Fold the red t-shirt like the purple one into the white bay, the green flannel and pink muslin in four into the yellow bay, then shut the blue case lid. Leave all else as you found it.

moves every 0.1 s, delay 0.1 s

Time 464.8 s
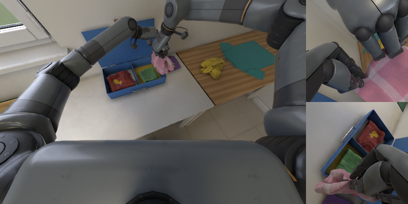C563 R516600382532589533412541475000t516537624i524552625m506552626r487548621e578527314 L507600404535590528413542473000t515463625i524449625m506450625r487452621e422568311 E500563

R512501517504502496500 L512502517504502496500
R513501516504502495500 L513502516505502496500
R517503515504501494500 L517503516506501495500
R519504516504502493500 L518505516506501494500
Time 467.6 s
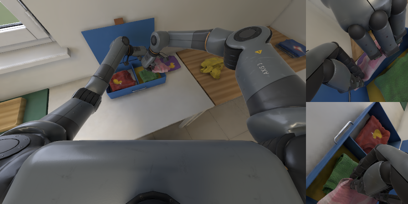C563 R496630382522592533409531474000t516537624i524552625m506552626r487548621e565548319 L487629404523593529409531473000t515463624i524449625m506449626r487452621e433592300 E500563

R487509495497498507500 L487509494497499506500
R491507496498499505500 L491506496498499505500
R496504498499500503500 L496503498
hold
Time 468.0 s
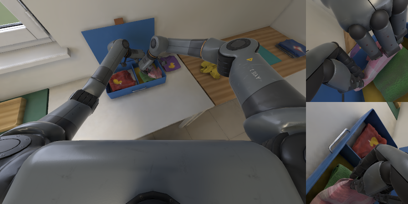C563 R490634379511595529407520470000t516537624i524552625m506552626r487548621e564554318 L481634401513596525407521469000t515463624i524449625m506449626r487452621e430592299 E500563

L500500500
hold
R499500499
R497501498500499501500 L498501499499500501500
R494502497499499502500 L495502497499500503500
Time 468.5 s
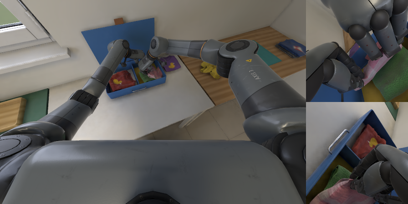C563 R489634379510595529407519470000t516537624i524552625m506552626r487548621e564555318 L481634401512596525407520469000t515463624i524449625m506449626r487452621e430592299 E500563

R492505496499499503500 L491504496499499504500
R490507496499499504500 L489507495498499504500
R490508496498499505500 L489508496498499505500
R492508496498499506500 L491508497498499505500
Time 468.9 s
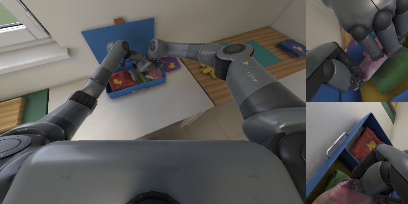C563 R486636378506596528406515468000t516537624i524552625m506552626r487548621e563558318 L477636400507597523406515468000t515463624i524449625m506449626r487452621e428593298 E500563

R494509497498498507500 L493510497498499504500
R496510498497498507500 L495511497499499503500
R497509498497498506500 L496510498499500503500
R498506499499499505500 L497507498
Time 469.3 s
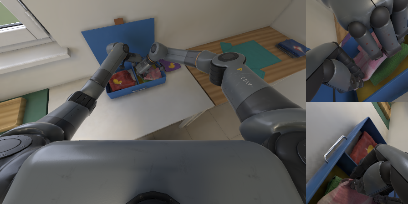C563 R483640376495597524406504465000t515537624i524552625m506552626r487548621e562565316 L473640398501598521406508466000t515463624i524449625m506449626r487452621e427593297 E500563

R500503500500500503500 L499503499500500501500
hold
R500500500
hold
